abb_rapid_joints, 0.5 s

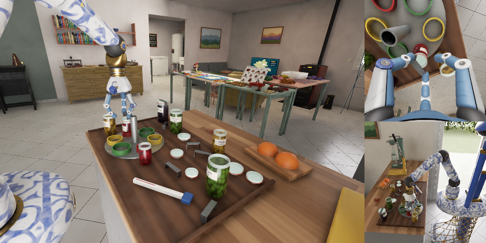R joints -29 24 7 96 -3 59 -84, 449 262 114, 0 0 -100, -50 87 0, 47, tips 0 -33 147, 26 15 146, -28 17 147. Torso joints 570. Base. Camera 244 -432 366, 54 75 -38, 81 -58 3
MoveAbsJ [-28.5,24.2,6.8,96.5,-3.0,59.4,-83.5], vmax, fine, tool0;
g_MoveTo 47.4;
Set_thumb [0.0,-32.9,146.8];
Set_index [25.6,14.9,145.8];
Set_middle [-27.9,16.9,147.0];
Set_torso [570.1];
Set_base [0.0,0.0,0.0];

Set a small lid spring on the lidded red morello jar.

MoveAbsJ [-28.6,25.8,6.8,98.0,-3.3,56.3,-82.9], vmax, fine, tool0;
g_MoveTo 47.2;
Set_thumb [0.0,-31.3,146.2];
Set_index [27.5,16.0,146.1];
Set_middle [-27.0,14.9,146.1];
Set_base [0.1,0.1,0.0];
